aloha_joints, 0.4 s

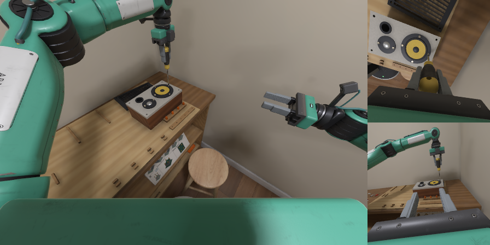R joints 111 101 -117 133 -4 27 86, 448 -283 268, 50 87 0, 87 -50 0, 48. L joints 112 8 -109 47 116 -94 98, 753 83 277, 0 0 -100, 88 -47 0, 33. Torso joints 552. Base. Head 0 50. Camera 130 -2 538, 63 0 -77, 0 -100 0
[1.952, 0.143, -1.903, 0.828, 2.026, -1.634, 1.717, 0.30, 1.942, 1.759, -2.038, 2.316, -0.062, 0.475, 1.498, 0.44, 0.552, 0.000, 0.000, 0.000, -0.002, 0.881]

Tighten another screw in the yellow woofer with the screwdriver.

[1.918, 0.160, -1.814, 0.846, 1.945, -1.658, 0.809, 0.00, 1.942, 1.758, -2.040, 2.315, -0.060, 0.475, 1.496, 0.44, 0.552, 0.000, 0.000, 0.000, -0.002, 0.881]
